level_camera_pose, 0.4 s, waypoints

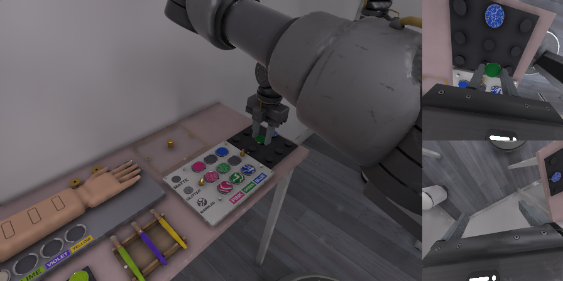R 472 292 784, 0 100 0, -89 0 -45, 110. L 163 458 587, 0 100 0, 69 0 -72, 36. Base. Camera 521, 1 63 78, 100 -2 0
R618573446500600500411500455110 L541614397500600500569500428036 B500500500

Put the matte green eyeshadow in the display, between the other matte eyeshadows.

L512615388500600500569500428033
